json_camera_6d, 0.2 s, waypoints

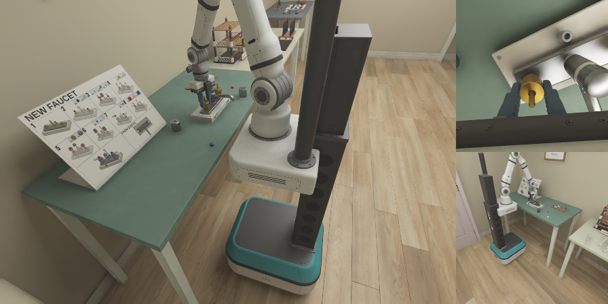R -105 -230 1098, 8 76 64, 66 -52 53, 33. Base. Camera 1457, -8 -76 -64
{"arm": {"position": [-0.105, -0.230, 1.098], "rotation": [-0.742, -0.382, 0.550, 0.665, -0.522, 0.534], "gripper": 0.033}, "base": [0.000, 0.000, 0.000]}

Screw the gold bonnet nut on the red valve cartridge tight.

{"arm": {"position": [-0.107, -0.231, 1.099], "rotation": [-0.319, -0.595, 0.738, 0.945, -0.262, 0.197], "gripper": 0.028}, "base": [0.000, 0.000, 0.000]}
